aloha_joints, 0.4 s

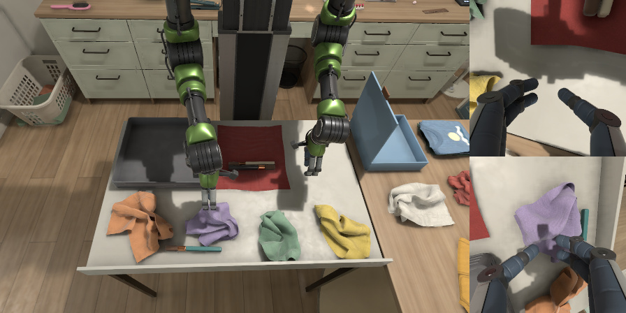R joints -11 -5 93 5 -107 13, 430 -151 87, 35 0 -94, 94 -2 35, 23, tips 0 -21 146, 12 19 147, -12 19 147. L joints -7 -21 103 3 -109 7, 298 192 67, 23 0 -97, -97 0 -23, 27, tips 0 23 145, 12 -21 147, -12 -21 147. Torso joints 807. Base. Camera 780 -111 868, -55 4 -83, 3 100 3
[-0.122, -0.358, 1.792, 0.060, -1.899, 0.130, 0.22, 0.000, 0.023, 0.145, 0.012, -0.021, 0.147, -0.012, -0.021, 0.147, -0.196, -0.092, 1.623, 0.087, -1.861, 0.226, 0.18, 0.000, -0.021, 0.146, 0.012, 0.019, 0.147, -0.012, 0.019, 0.147, 0.807, 0.000, 0.000, 0.000]

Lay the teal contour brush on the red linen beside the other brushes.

[-0.122, -0.358, 1.791, 0.060, -1.899, 0.130, 0.22, 0.000, 0.023, 0.145, 0.012, -0.021, 0.147, -0.012, -0.021, 0.147, -0.044, 0.163, 1.309, 0.040, -1.856, 0.081, 0.18, 0.000, -0.021, 0.146, 0.012, 0.019, 0.147, -0.012, 0.019, 0.147, 0.807, 0.000, 0.000, 0.000]
